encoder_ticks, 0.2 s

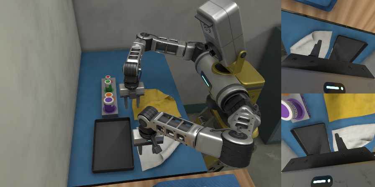R joints 97 25 -87 96 -83 93 -16, 436 -57 914, 0 4 -100, -100 4 0, 44. L joints 126 48 -124 108 -67 75 -43, 420 213 916, 0 -5 -100, 100 -6 0, 42. Torso joints 309. Base. Camera 555 768 1724, -14 -74 -66, -98 19 0
3147,2333,1057,3141,1104,3106,1867,44,3485,2591,632,3277,1287,2907,1557,42,309,0,0,2048

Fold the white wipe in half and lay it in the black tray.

3124,2299,1046,3192,1086,3074,1957,44,3461,2595,622,3303,1258,2875,1581,42,308,0,0,2048
